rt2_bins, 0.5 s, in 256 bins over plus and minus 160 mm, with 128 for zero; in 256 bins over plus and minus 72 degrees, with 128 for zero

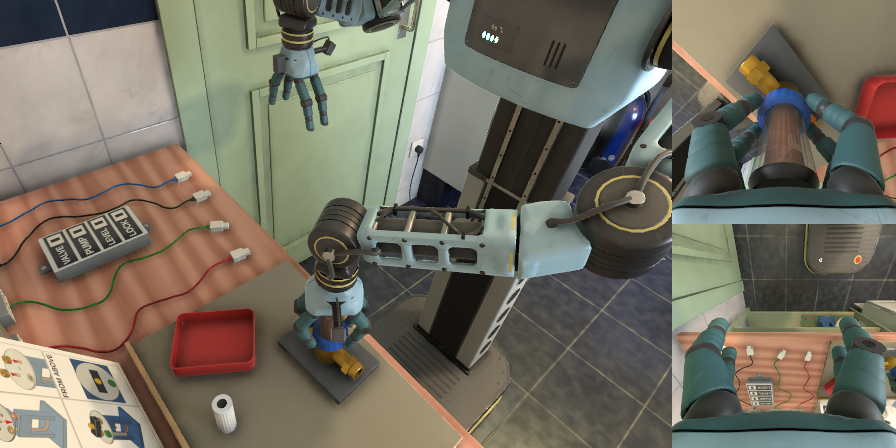R 252 -367 235, 0 0 -100, 0 100 0, 112, tips 19 -66 131, 19 66 131, -19 66 131, -19 -66 131. L 480 20 87, 0 0 -100, 79 -62 0, 44, tips 19 30 131, 19 -30 131, -19 -31 131, -19 30 131. Base. Camera 763 298 688, -51 -52 -68, -75 66 7

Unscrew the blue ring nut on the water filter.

0 128 128 128 128 128 128 0 128 128 128 128 128 128 128 128 128 128 128 128 128 128 129 128 128 200 198 128 121 126 128 141 125 128 141 125 128 115 125 128 128 128
